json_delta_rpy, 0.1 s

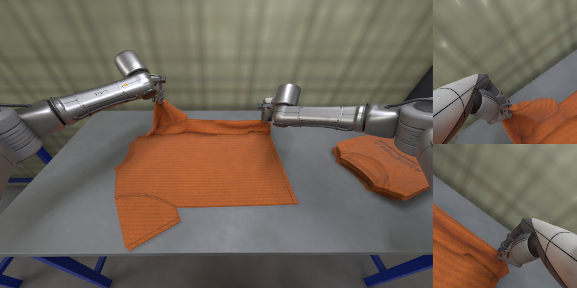R 834 -230 889, 14 -1 -99, 99 0 14, 0, tips 18 46 135, 24 57 136, 3 50 135, -11 49 131. L 836 247 988, 15 1 -99, -99 -1 -15, 0, tips 17 -42 135, 26 -55 136, 4 -51 135, -11 -51 131. Base. Head 0 42. Camera 141 0 1364, 74 0 -67, 0 -100 0

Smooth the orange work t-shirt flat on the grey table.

{"right": {"position": {"x": -5.6, "y": 0.3, "z": -1.0}, "rotation": {"roll": 0.4, "pitch": -1.9, "yaw": 0.0}}, "left": {"position": {"x": -11.8, "y": -0.1, "z": -3.6}, "rotation": {"roll": -0.4, "pitch": -2.5, "yaw": 0.1}}}
